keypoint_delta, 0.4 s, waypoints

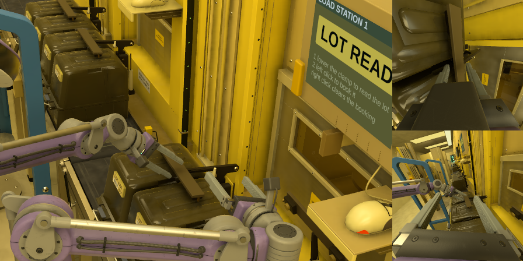R 106 763 1072, -35 7 93, 90 31 32, 80. L -16 976 1421, 68 67 29, 61 -75 27, 40. Camera 1260, 3 51 86, 100 -5 0

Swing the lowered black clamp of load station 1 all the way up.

R500500500 L523490510
